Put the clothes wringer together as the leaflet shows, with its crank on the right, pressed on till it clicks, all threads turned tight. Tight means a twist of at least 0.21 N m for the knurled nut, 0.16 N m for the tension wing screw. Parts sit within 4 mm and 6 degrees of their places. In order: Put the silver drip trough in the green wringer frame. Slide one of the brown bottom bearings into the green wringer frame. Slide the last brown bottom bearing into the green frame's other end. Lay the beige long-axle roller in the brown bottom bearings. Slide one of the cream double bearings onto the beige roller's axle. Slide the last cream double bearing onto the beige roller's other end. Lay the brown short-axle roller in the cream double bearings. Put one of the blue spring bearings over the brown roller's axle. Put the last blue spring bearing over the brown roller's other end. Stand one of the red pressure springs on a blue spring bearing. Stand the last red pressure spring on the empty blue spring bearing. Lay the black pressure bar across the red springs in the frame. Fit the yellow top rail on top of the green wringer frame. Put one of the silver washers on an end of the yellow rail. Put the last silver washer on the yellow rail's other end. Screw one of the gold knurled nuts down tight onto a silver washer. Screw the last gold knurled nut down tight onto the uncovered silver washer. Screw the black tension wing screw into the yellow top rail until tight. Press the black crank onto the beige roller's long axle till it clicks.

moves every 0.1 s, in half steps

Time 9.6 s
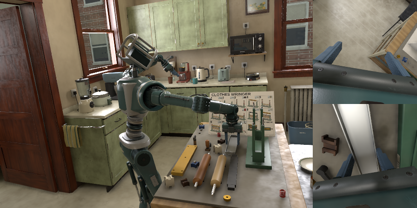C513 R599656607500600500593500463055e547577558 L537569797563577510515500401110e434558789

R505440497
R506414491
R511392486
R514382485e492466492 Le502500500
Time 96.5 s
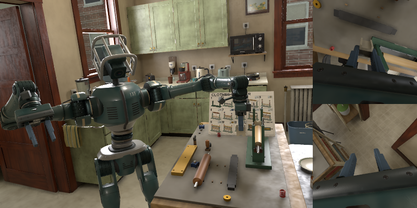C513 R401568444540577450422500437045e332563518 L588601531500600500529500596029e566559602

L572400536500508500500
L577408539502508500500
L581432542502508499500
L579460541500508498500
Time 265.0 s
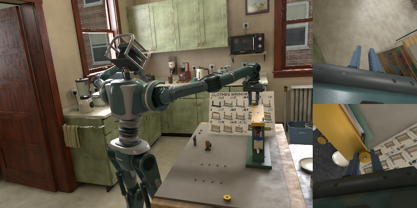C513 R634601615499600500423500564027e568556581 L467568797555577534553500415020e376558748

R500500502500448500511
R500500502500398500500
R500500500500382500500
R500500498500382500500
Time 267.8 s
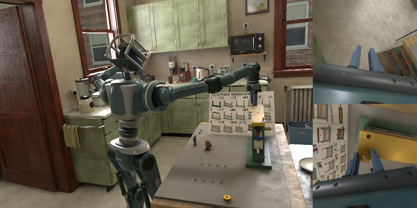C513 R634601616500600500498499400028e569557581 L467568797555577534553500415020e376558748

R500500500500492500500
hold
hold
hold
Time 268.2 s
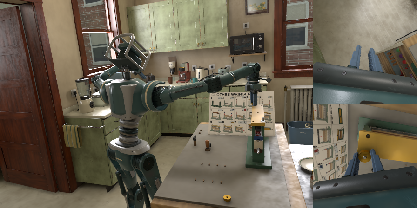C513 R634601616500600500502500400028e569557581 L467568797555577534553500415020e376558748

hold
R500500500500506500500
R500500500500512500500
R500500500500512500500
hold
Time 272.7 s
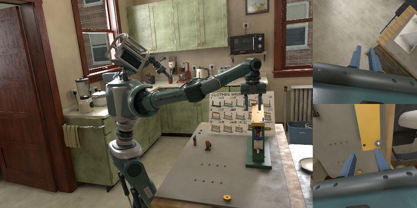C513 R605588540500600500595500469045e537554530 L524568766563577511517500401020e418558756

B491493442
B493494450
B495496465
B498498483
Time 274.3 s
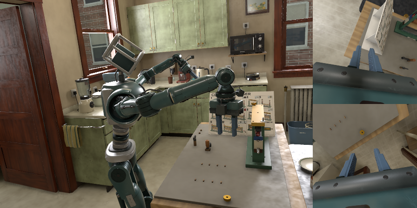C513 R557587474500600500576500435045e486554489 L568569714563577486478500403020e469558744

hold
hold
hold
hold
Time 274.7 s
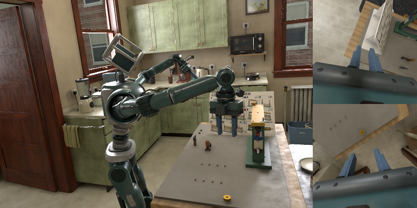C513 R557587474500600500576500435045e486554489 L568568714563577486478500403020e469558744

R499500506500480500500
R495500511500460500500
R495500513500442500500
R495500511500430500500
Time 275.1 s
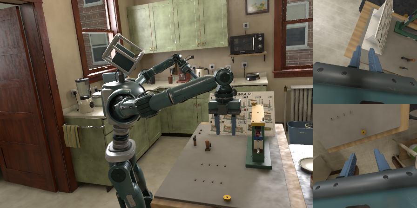C513 R556587476500600500593500464045e485555488 L568568714563577486478500403020e469558744

R496502509500426500500
R498508508500430500500
R499532506500442500500
R499562504500456500500
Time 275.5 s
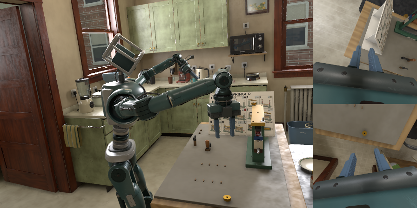C513 R555592477500600500599500512045e484557487 L568568714563577486478500403020e469558744

R500586502500472500500
R500598502500482500500
R500602502500486500500
R500602502500486500500e493522494
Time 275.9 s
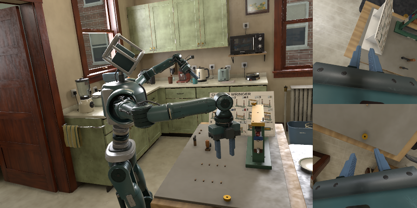C513 R555614478500600500597500526045e480564484 L568568714563577486478500403020e469558744

R500600502500486500500e497516497
R500600502500486500500
R500598500500486500500
R500592500500486500500
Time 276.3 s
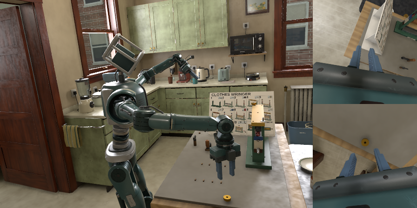C513 R555636478499600500593501537045e481568484 L568568714563577486478500403020e469558744

R500568502500490498500
R501540502500494498500
R500518500
hold
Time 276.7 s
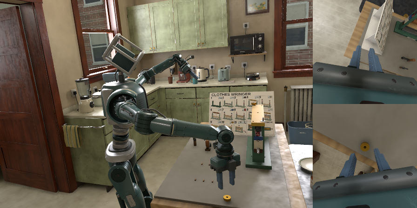C513 R555644478500600500591500540045e482571485 L568568714563577486478500403020e469558744

R500500500
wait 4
R501500502
hold
hold
hold
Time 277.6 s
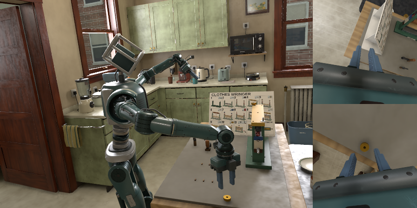C513 R555644478500600500592500540045e482571485 L568568714563577486478500403020e469558744

R500518498
R500538498
R500550498
R500552498500498500500
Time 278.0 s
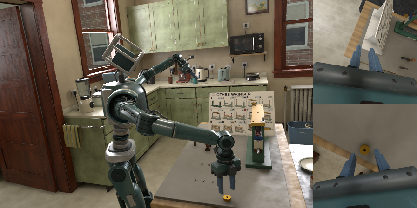C513 R555649478500600500592500540045e484573486 L568568714563577486478500403020e469558744

R500544498
R500532498
R500520500
R500514500
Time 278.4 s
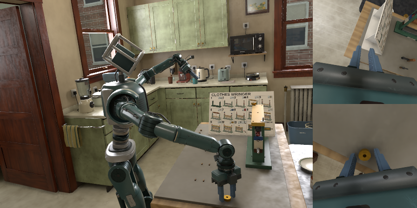C513 R555658478500600500591500541045e486575487 L568568714563577486478500403020e469558744

R500506500
hold
hold
R500500500500500500496
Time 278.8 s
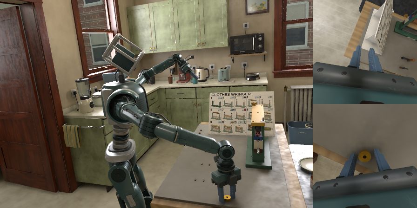C513 R555659478500600500591500541045e486575487 L568568714563577486478500403020e469558744

hold
R500500500500500500496
hold
R500500500500500500496
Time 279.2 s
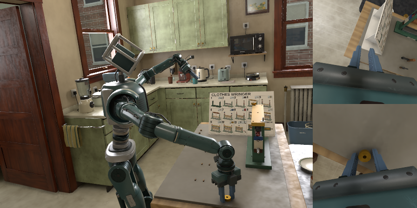C513 R555659478500600500591500541037e486575487 L568568714563577486478500403020e469558744

hold
R500500500500500500496
hold
R500500502500500500496
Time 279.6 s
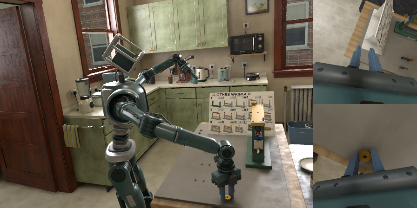C513 R555659478500600500591500541029e486575487 L568568714563577486478500403020e469558744

hold
R500498500
R500486498
R500466498
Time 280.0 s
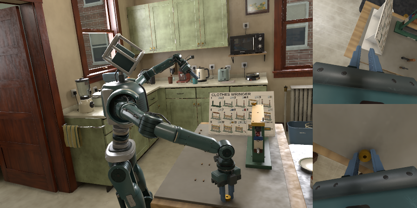C513 R555658478500600500591500541029e486575487 L568568714563577486478500403020e469558744

R500432500500502500500
R500402500e480466491 Le500500500
R500380500500504500500
R498370500
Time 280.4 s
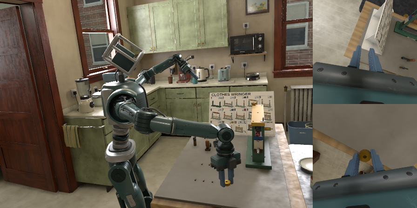C513 R555638478501600500592499539029e481569484 L568568714563577486478500403020e469558744

R498368500500504502500
R500366498500506502500
R502366499500506500500
R500372500500508500500
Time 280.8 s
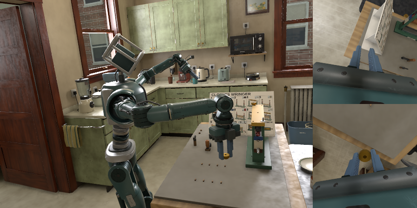C513 R555609478500600500593500536029e481563485 L568568714563577486478500403020e469558744

R500398500500520500500e514464511
R500430500500530500500
R500464500500532502500
R500490500500528502500
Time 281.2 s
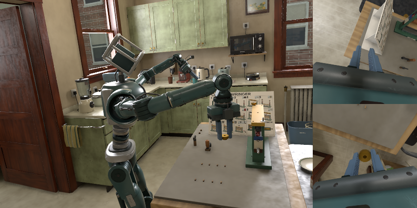C513 R555592478500600500598500521029e483557487 L568568714563577486478500403020e469558744

R502500500500516500500
hold
hold
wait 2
R500502500
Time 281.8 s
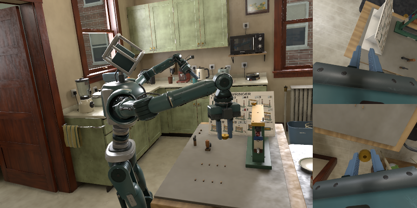C513 R555592478500600500599500511029e483557487 L568568714563577486478500403020e469558744

R498502500
hold
hold
hold
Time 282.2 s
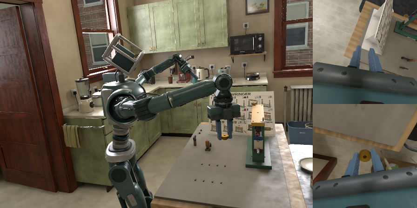C513 R555592478500600500599500511029e483557487 L568568714563577486478500403020e469558744

B501501505
B503505518
B505510536
R503498505 B506514551
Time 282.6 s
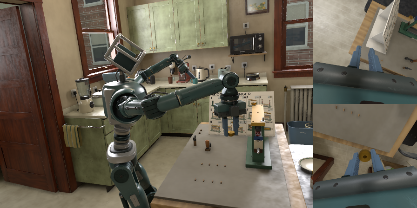C513 R566593489500600500598500518029e491557491 L562568726564577491485500401020e463558747

B507515559
B508515560
B507514553
B505510538
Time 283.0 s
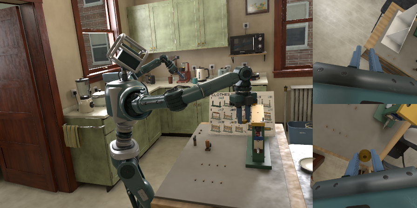C513 R588592520500600500594500535029e514557510 L544569752564577501502500400020e442558757

B503505520
B502502511
B504504519
B507508536
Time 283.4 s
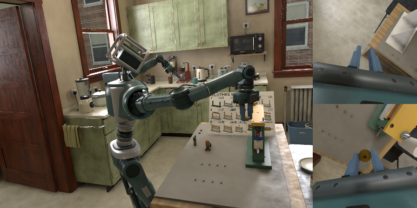C513 R595593530500600501592500540029e522557516 L537568759564577505508501400020e435558759

B510512551
B511514559
B511513558
B510511550
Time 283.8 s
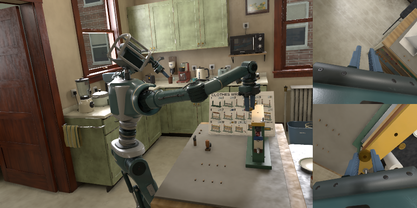C513 R611592566500600500583500555029e541557538 L514569782562577516525500403020e415558763

B507508537
B504504519
hold
hold
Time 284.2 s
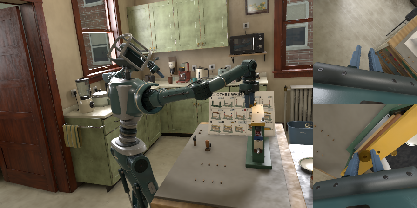C513 R615592577500600500581500559029e548557548 L507568787561577519530500405020e406558763

hold
hold
hold
hold
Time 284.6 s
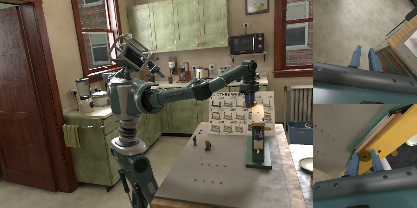C513 R615592577500600500581500559029e548557548 L507568787561577519530500404020e407558763

hold
R503480472500502500500
R506460440500506500500
R508460405500514500500
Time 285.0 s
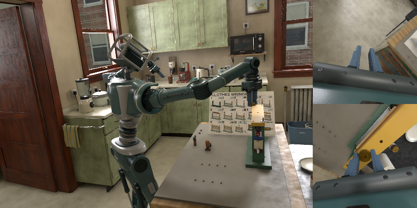C513 R616587568500600500582500557029e547556547 L507568787561577519530500404020e407558763

R509474385500522500500
R511502385500524500500
R509528401498522500500
R506536432498514500500
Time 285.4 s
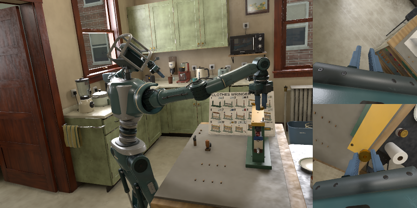C513 R617588547500600501590500543029e546556546 L507568787561577519530500404020e407558763

R503530462498506500500
R501516486
R500504498500502500500
hold
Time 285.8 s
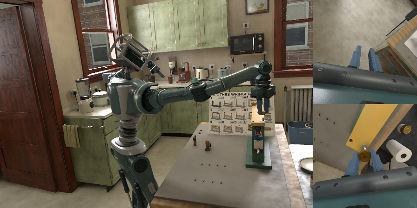C513 R618592542500600500591500541029e546558545 L507568787561577519530500405020e407558763

hold
R500508500
R499514498
R499518498
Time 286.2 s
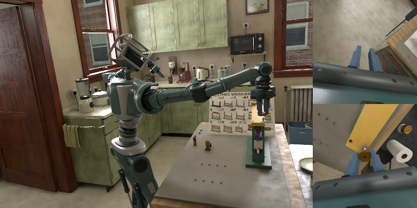C513 R618594541500600500592500540029e545559544 L507568787561577519530500405020e407558763

R500518500
R500516500
R500514500
R500510500
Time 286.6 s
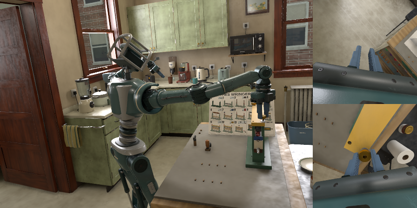C513 R618597541500600500592500540029e545560543 L507568787561577519530500405020e407558763

R500506500
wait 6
R500498500
hold
hold
hold
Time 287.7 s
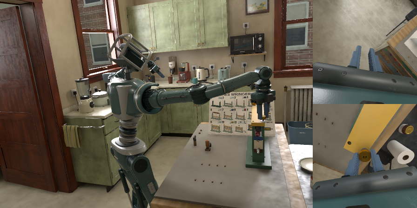C513 R618598541500600500592500540029e545560543 L507568787561577519530500405020e407558763

R498506501500500502490
R498512501500508502500
R500510500500548500500
R498506500500592500500
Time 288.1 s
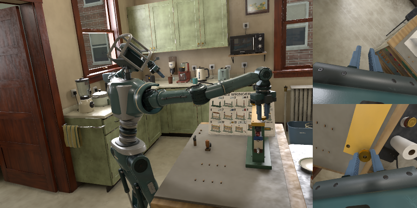C513 R618599542500600500599500517028e545561543 L507568787561577519530500405020e407558763

R498506500500614500500
R498506500500618500500e495498495
R498506500500620500500
R498506500500620500500
